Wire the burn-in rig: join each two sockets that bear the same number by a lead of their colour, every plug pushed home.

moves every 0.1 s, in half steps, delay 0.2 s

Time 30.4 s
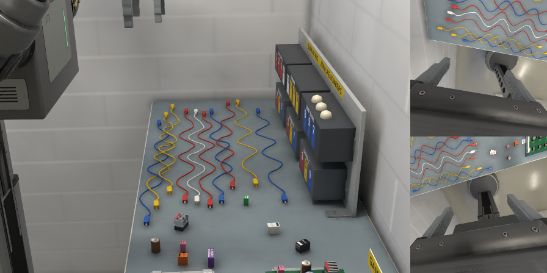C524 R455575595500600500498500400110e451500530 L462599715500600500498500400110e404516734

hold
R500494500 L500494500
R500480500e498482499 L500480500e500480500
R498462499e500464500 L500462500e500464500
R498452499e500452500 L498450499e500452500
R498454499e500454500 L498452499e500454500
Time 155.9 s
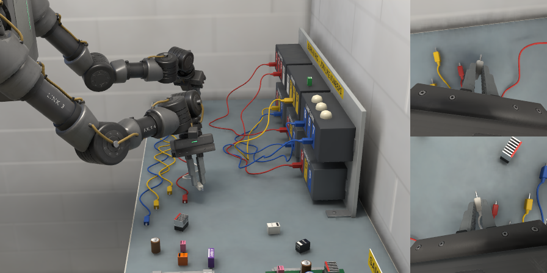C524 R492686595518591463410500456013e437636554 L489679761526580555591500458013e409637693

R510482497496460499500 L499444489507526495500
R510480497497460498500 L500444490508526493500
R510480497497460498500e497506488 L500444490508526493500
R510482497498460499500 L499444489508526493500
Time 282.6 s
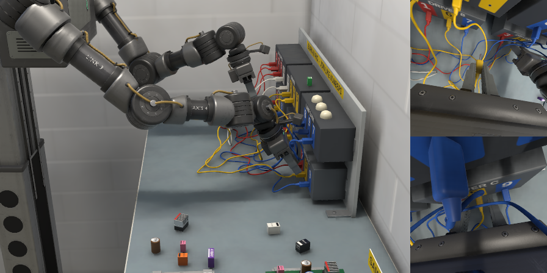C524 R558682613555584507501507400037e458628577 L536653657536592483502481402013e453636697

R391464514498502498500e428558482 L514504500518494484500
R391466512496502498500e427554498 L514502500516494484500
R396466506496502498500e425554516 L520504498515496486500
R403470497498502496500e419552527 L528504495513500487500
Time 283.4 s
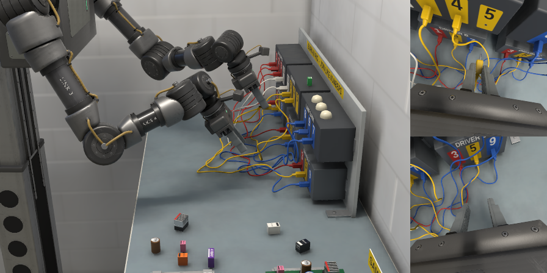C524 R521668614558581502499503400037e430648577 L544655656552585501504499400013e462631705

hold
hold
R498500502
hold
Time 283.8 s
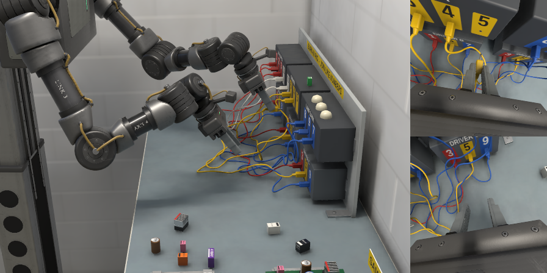C524 R519668611559580502500503400037e429648575 L547656655552585499502498400013e462631704

hold
R502502498
hold
hold
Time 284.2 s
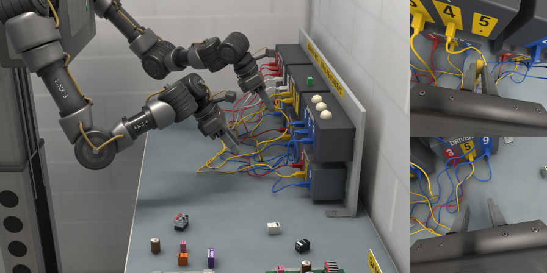C524 R519668612559580502500503400037e429648574 L547656655552585499502498400013e462631704

hold
L523498508500500502500
L546498513500500504500
L550498513500500504500
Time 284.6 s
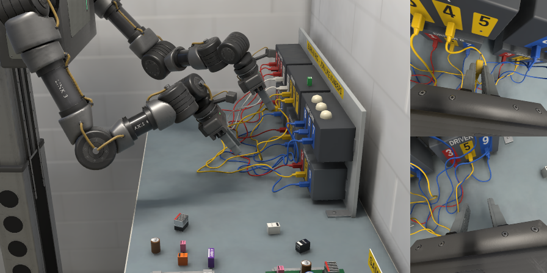C524 R519669611559580502500503400037e429648574 L547656655552585499502498400013e462630704

L537500508
L527498503
L522496502500500500500
L518498502
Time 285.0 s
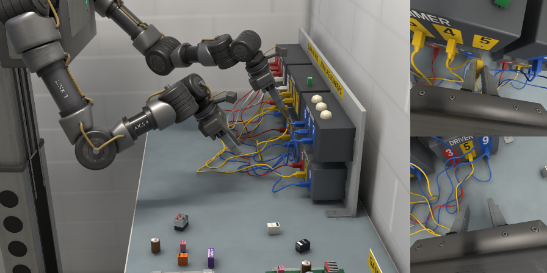C524 R519669611559580502500503400037e429648574 L556656658550587499502498400013e467625701

L518500500
L512500501
L506500499
hold
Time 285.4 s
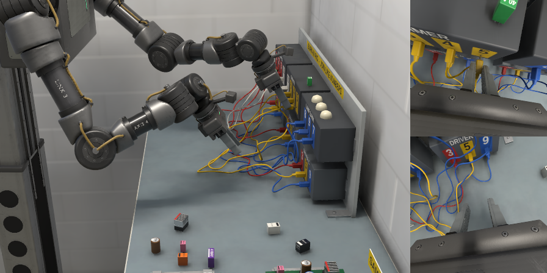C524 R519668611559580502500503400037e429648574 L560655658550587500502498400013e469623699

hold
L518500500
L530500499
L532500498
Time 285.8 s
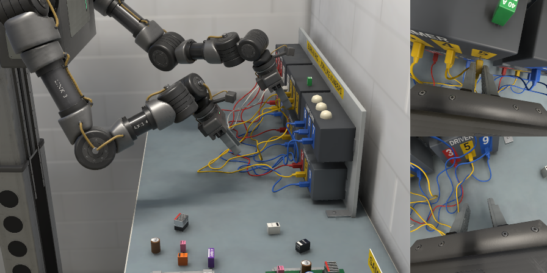C524 R519668611559580502500503400037e429648574 L560655658549587500502498400013e469622699

L532498498
hold
hold
hold
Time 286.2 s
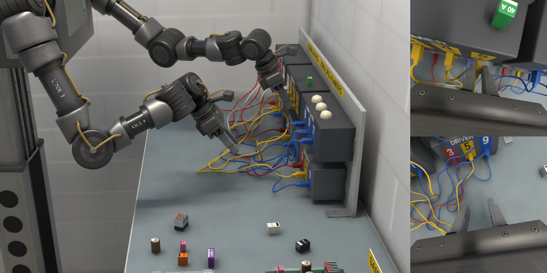C524 R518668612560580502500503400037e429648574 L561655658547588500502499400013e470619697

hold
L534498500
L538498500
L538498500
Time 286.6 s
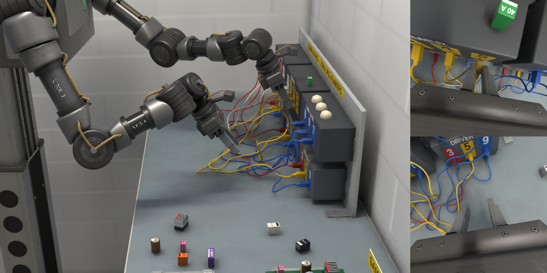C524 R518668612560580502500503400037e429648574 L561655658547588500502499400013e471619697

hold
hold
R506504499
hold
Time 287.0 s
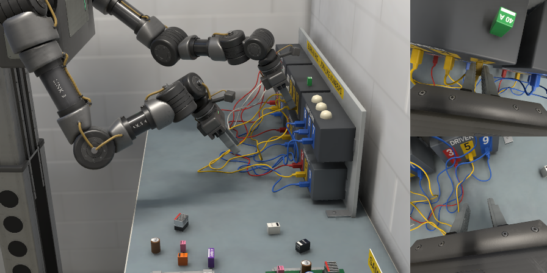C524 R518668612560580502500503400037e429648574 L563655658547588500502499400013e471618697

hold
L514500498
L504500498499502494524
L502500498499502494500
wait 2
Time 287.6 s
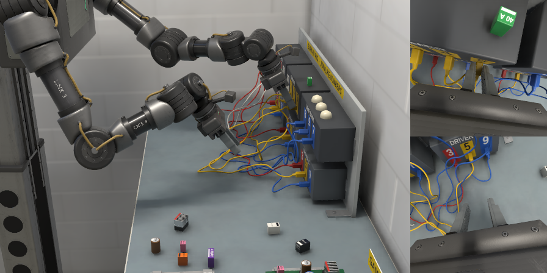C524 R519669612559580502500503400037e429648574 L563655658548587500502499400014e470620698

hold
hold
hold
hold
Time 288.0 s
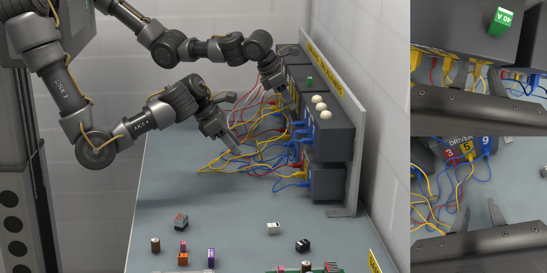C524 R519668611559580502500503400037e429648574 L563655658550587499501499400037e470620698

hold
hold
L486478500
R500498502 L472460501
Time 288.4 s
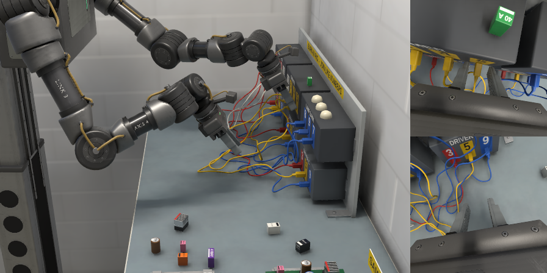C524 R519669611559580502500503400037e429648574 L563655658550587499501499400037e470620698

R501494508500500498500 L454456501
R500490514500500496500 L440470503
R500486518501500492500 L422484503
R500486520501500492500 L416494503
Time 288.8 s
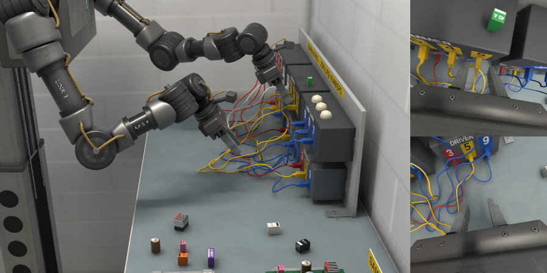C524 R519668612560580502500503400037e429647573 L556649658550586499501498400037e467625701

R502490514 L440498503
R501496506500500498500 L476500501
hold
hold
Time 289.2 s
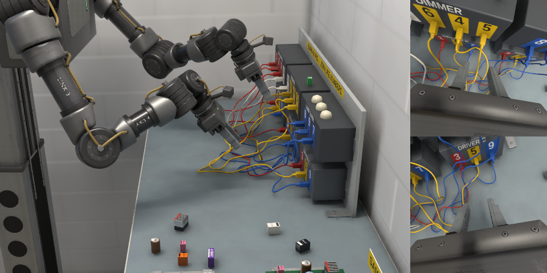C524 R519666616563577502500503400037e431645569 L543647658550586499501498400037e462631706

hold
hold
hold
R498498502
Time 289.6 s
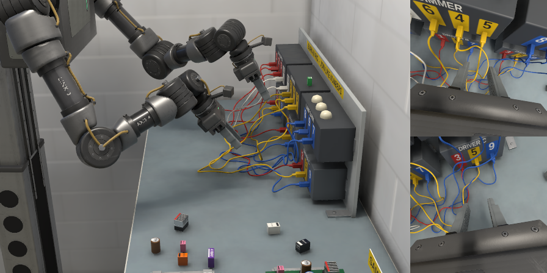C524 R520666616563577502500503400037e432645569 L543647658550587499501499400037e462631705

hold
hold
hold
hold
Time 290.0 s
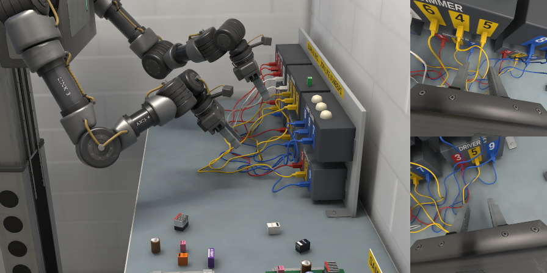C524 R519666616564577502500503400037e431645569 L543647658550587499501499400037e462631705

B502500505
B507500517
B511500531
R504502504 L505504506 B512500534
B508500523
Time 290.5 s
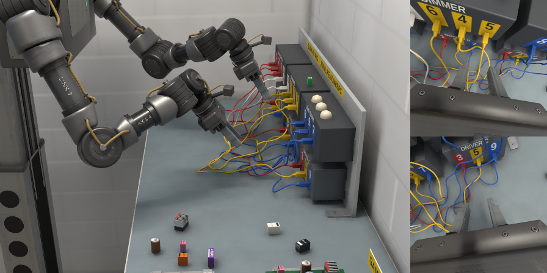C524 R522665619564577504503503400037e437645571 L544647662550586501504499400037e462631709

hold
L492494492500500500500
hold
R496498496
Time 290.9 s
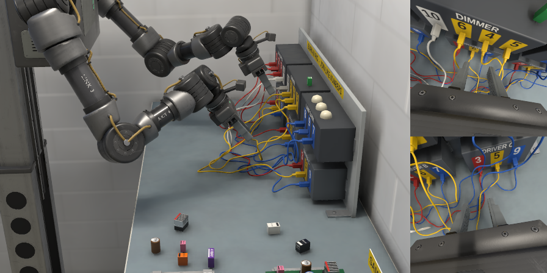C524 R528666629563577507508502400037e443645574 L548648673550587503510498400037e462631712

L504502504
hold
hold
hold
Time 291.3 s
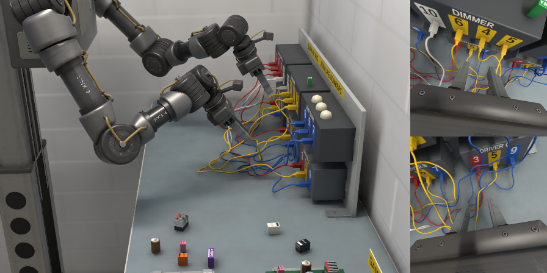C524 R527666627563577507508503400037e443645574 L547647672550587503510498400037e462631712

hold
hold
R516470514500502500500 L481508519500502498500
R531438527498506500500 L459516539498502496500
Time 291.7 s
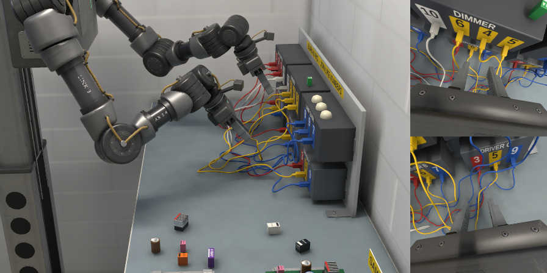C524 R526665627563577507508503400037e443645574 L546647672550587503510498400037e462631712

R539412541498508502500 L440522556498502494500
R539402547498510502495 L432522562496502494500
R543398547498510502500 L428524562496504494500
R547398541498512500500 L430524560498504494500
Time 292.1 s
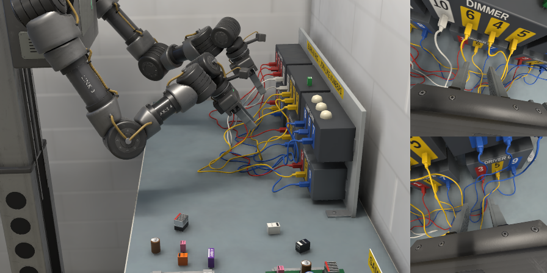C524 R533653633563578505504503400037e448644596 L538650679552585502508497400037e452640722

R555408538498510500500 L430524558498504494500
R563422542500508502500 L428524560498502494500
R581444548500506502500 L418526566498500494500
R593466551498506502500 L416524570498500494500
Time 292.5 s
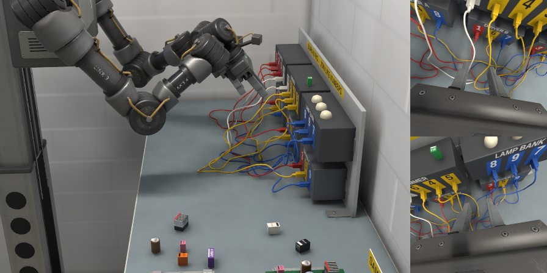C524 R543634641562578499497501400032e463632608 L523655692556583498505494400037e435649733

R603480549498506504500 L412526573496498494500
R603484547500504504500 L414524568496498494500
R591488537500504502500 L424522560498498494500
R571490530 L441516548498498494500
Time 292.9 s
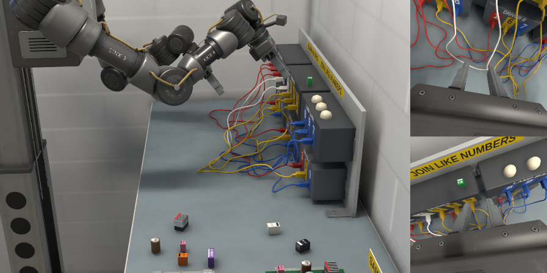C524 R562627652560580495493500400032e480611610 L506660706560580496505491401037e411654742

R538494517 L469508529
R514498506502500500500 L488504510
hold
hold
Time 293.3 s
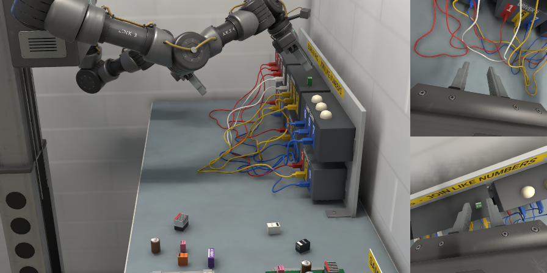C524 R574625657559580494491499400032e486599613 L496663714562578495506490401037e398655741

hold
hold
hold
R500500500
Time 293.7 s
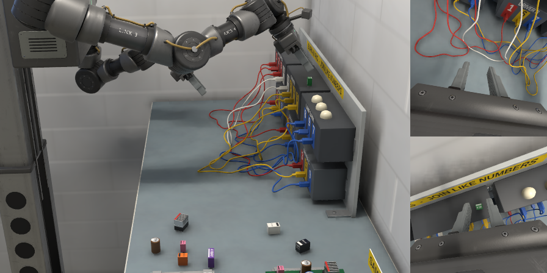C524 R574625657559581495491500400032e486600613 L496663714562578496506490401037e398655742

hold
hold
hold
hold
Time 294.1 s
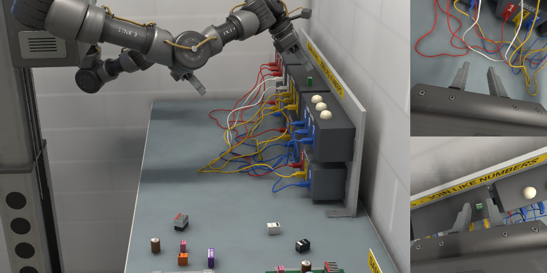C524 R574625657559581495491500400032e486600613 L496663714562578496506490401037e398655742

R500514504500498500500
R502530506500496500500
R502542504
R502540500e500504494
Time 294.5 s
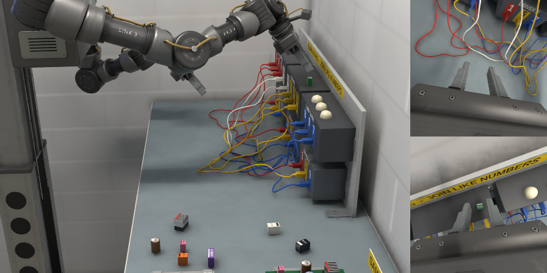C524 R574628658559581495492500400032e485600613 L496663714562578496506490401037e398655742

R500534500
R500526500
R498516502
R498508500
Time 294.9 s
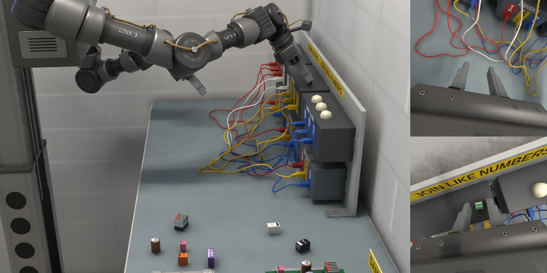C524 R575635658559581496493500400032e485601612 L496663714562578496506490401037e398655742

hold
hold
R500500500500500500479
hold
hold
